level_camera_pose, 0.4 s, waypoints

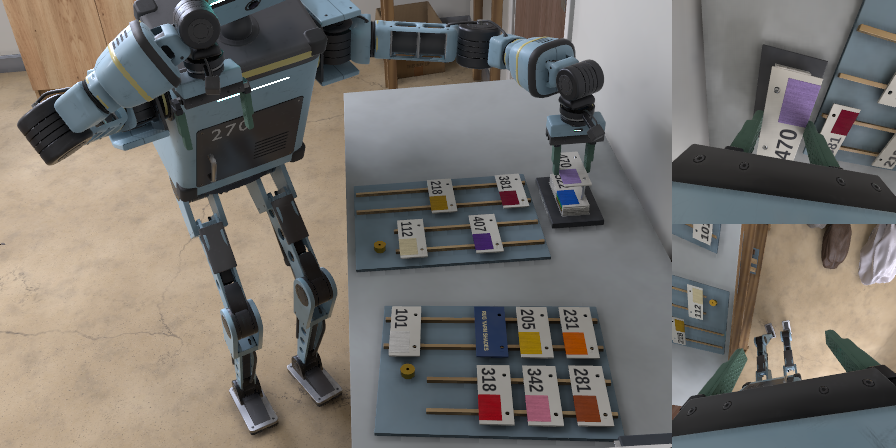R -279 725 1285, 0 100 0, -87 0 -49, 110. L 422 991 1482, 0 100 0, -100 0 0, 55. Base. Camera 1088, -5 59 80, 100 9 0
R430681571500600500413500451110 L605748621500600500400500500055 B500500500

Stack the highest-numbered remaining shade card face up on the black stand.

L605752621500600500400500500047
